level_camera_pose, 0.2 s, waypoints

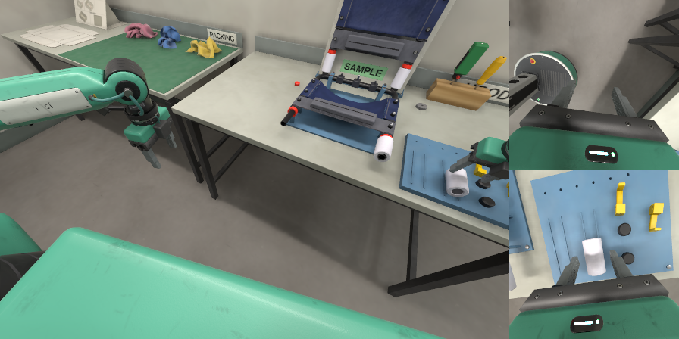R 582 409 321, 17 94 29, 87 0 -50, 60. L -258 398 383, 0 100 0, 27 0 96, 72. Base. Head 15 51. Camera 1292, 0 78 63, 100 0 0
R645602330517594529587500450060 L436600346500600500527500596072 B500500500 E500500

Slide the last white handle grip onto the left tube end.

L435600346
